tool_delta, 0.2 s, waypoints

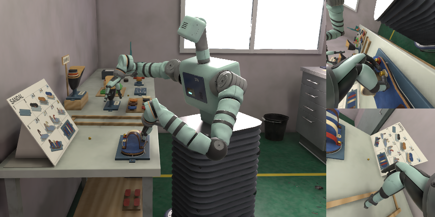R -252 396 1609, 0 100 0, -70 0 -71, 61, tips 12 -11 103, 13 88 104, 5 37 63. L -83 517 1339, -34 94 0, 1 0 -100, 11, tips 15 -23 90, 14 -56 92, 5 -37 62. Base. Camera 548, 0 27 96, 100 -1 0

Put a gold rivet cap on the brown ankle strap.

R496497501500500496491t500507501i500492499m500500500 L500500490500500500501t500501500i500500499m500500500 B500500500
